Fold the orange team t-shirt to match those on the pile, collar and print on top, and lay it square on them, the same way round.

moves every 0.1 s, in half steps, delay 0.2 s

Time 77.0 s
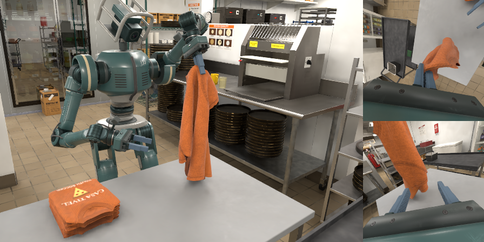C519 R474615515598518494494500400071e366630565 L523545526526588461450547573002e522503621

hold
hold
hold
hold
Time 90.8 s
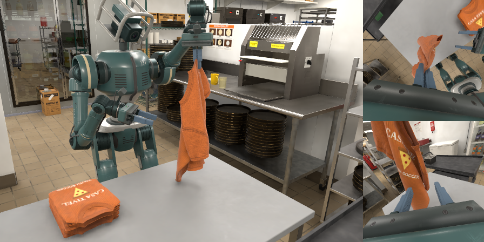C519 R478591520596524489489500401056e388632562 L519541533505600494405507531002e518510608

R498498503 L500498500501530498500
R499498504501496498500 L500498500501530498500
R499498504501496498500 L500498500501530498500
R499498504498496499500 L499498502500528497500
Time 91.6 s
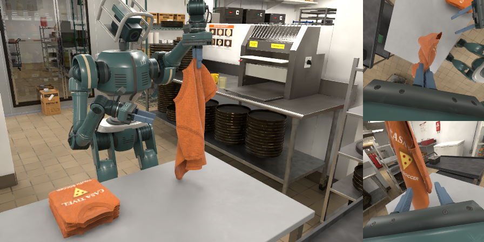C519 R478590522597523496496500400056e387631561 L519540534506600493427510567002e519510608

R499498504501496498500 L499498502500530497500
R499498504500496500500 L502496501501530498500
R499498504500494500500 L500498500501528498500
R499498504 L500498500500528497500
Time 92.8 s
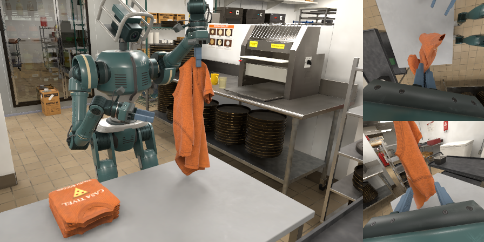C519 R477589524598521504504499400056e386631560 L519539534506599491475510596002e521511608

hold
hold
hold
hold
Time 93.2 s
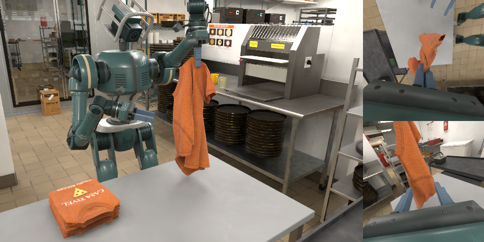C519 R477589524598521504504499400056e386631560 L519539534506599491476510596002e521511608

hold
hold
hold
hold
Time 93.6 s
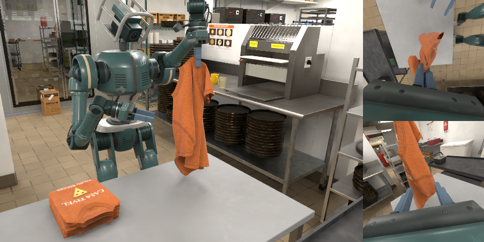C519 R477589524598521504504499400056e386631560 L519539534506599491476510596002e521511608

hold
hold
hold
hold
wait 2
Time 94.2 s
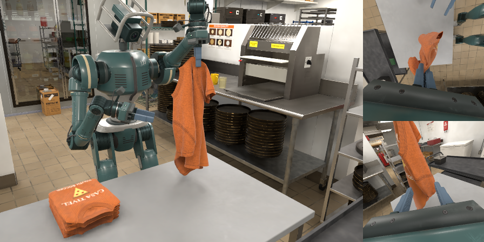C519 R477589524598521504504499400056e386631560 L519539534506599491476510596002e521511608

hold
hold
hold
hold
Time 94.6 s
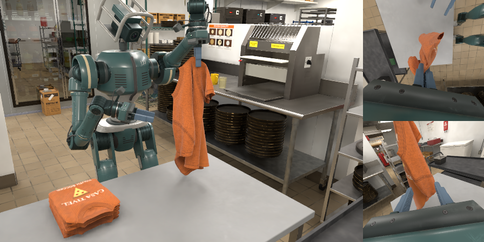C519 R477589524598521504504499400056e386631560 L519539534506599491476510596002e521511608

hold
hold
hold
hold
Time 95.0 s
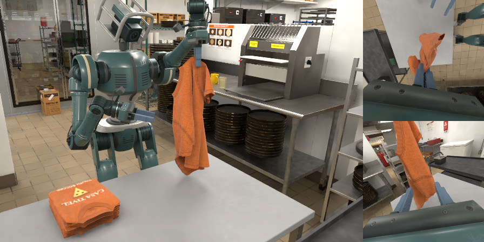C519 R477589524598521504504499400056e386631560 L519539534506599491476510596002e521511608

hold
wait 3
R503500500 L500500500500490500500e495494504
R507498498500504500500 L500500500499478502500e493492502
R510498497500506500500 L500500500498474503500
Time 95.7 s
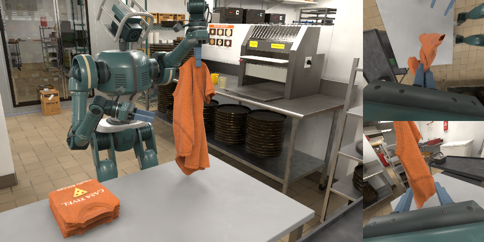C519 R477589524598521504504499400056e386631560 L519539534506599491475510596002e521511608

R510498497500506500500 L500500500498474503500
R510498497500504500500 L500498500499474502500
R508498496500504500500 L500498500499474502500
R508498496500506500500 L500498500499474502500
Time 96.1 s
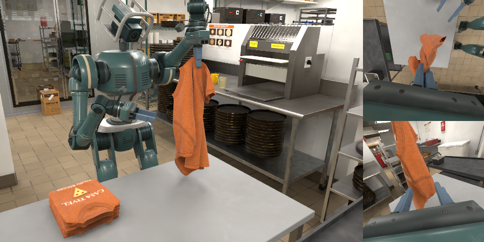C519 R479589523598521500500499400056e388631560 L519539534506599491457511590002e520510609

R508498496500506500500 L500500500499474502500
R508498499500506500500 L500500500498474503500
R510500497502506501497 L500500500498474503500
R510500497502504501500 L500500500500474503500e492494501
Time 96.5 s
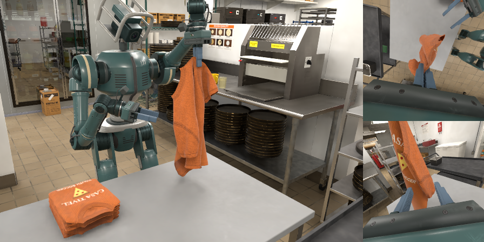C519 R481588523598521496496500400056e390631561 L519539534506599491440511580002e520510609

R508498496499504502500 L500500500500474503500
R508498496499506502500 L498498499499474502500
R508498499500506500500 L500500500499474502500
R510500497500506500500 L500500500498474503500
